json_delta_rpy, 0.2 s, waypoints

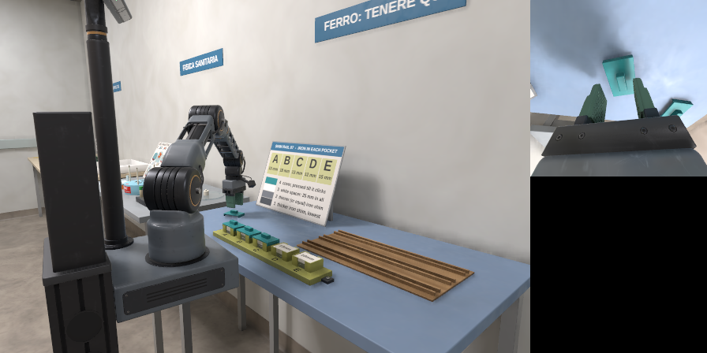R 436 427 46, 0 0 -100, -89 -46 0, 44. Base. Camera -182 -823 395, 52 84 -17, 85 -53 -2

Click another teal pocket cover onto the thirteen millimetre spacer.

{"arm": {"position": {"x": -3.3, "y": -0.4, "z": -7.6}, "rotation": {"roll": 0.5, "pitch": -0.2, "yaw": 0.8}, "grip": 0.34}}
